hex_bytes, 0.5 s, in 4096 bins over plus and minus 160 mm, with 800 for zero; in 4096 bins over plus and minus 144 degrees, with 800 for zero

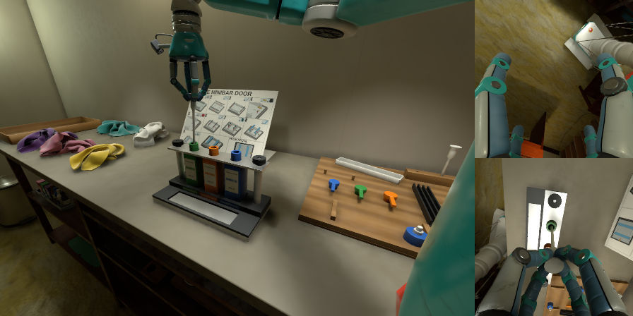R -107 40 469, -1 100 0, 92 1 40, 9, tips 0 -10 122, 10 0 123, 0 12 123, -12 0 123. L -403 -111 -119, 0 100 0, 70 0 71, 126, tips 0 73 123, 73 0 123, 0 -73 123, -73 0 123. Base. Head -46 23. Camera 1110, 0 39 92, 100 0 0

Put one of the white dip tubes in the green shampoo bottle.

7F77B8B157F97FD807FFF8007F18088018007FF800800800800800800800800800800800800000800800800800800800800800800800800800800800800800800
